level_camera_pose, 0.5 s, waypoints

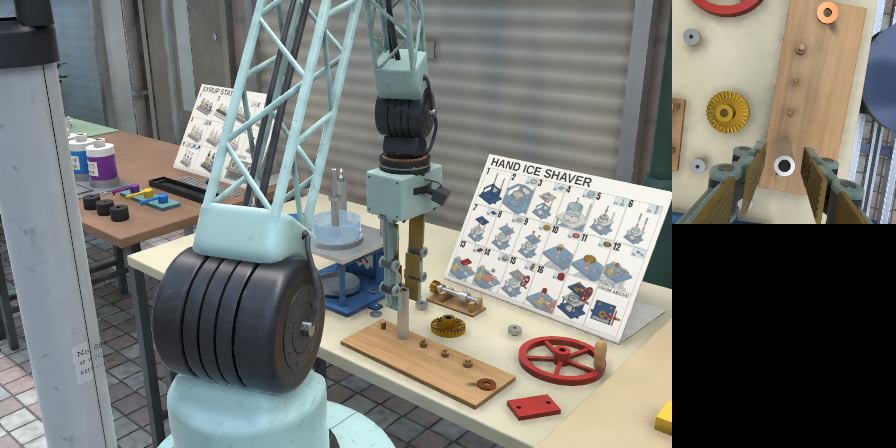R 111 581 1204, 0 100 0, -69 0 -72, 44. Base. Camera 686, -1 35 94, 100 3 0
R528645551500600500431500428044 B500500500

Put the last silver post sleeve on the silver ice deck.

R528645551500600500431500428000
